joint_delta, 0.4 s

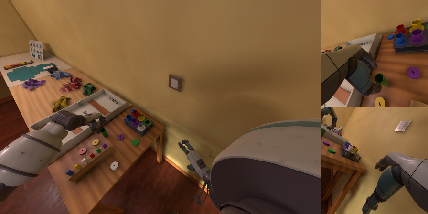R joints -46 -3 14 138 23 -8 -13, 279 -308 73, 57 -10 -82, 80 -14 58, 119, tips 21 -14 152, 30 130 154, 6 130 154. L joints 61 39 -60 98 47 -60 20, 726 91 115, 0 0 -100, -85 53 0, 50, tips 21 -23 153, 34 -93 154, 9 -93 154. Torso joints 540. Camera 135 -42 742, 61 -37 -70, -52 -85 0

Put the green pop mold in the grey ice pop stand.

Rt500500500i500500500m500500500 L481491495479484525494495t500495500i500501500m500501500
